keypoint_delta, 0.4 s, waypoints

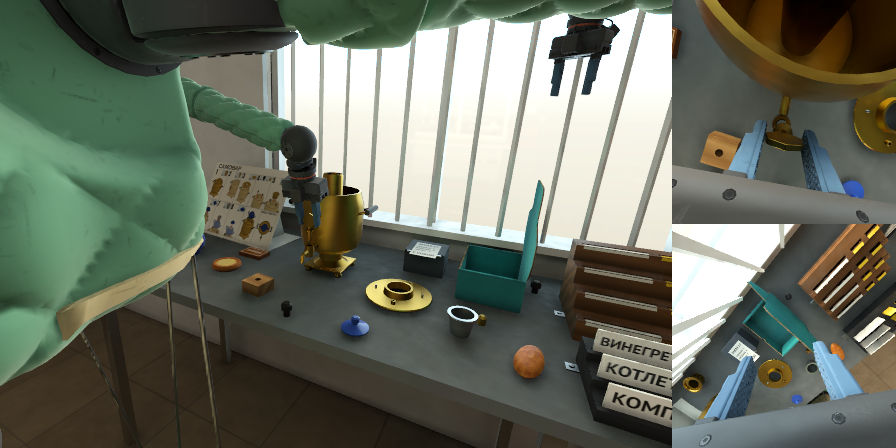R 560 -95 867, 0 100 0, 49 0 -87, 60. L -64 250 865, 11 97 23, 90 0 -44, 36. Base. Camera 437, 1 28 96, 100 -3 0

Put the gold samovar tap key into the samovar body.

R501501500499499500499499500 L500507499494500505510500498 B500500500
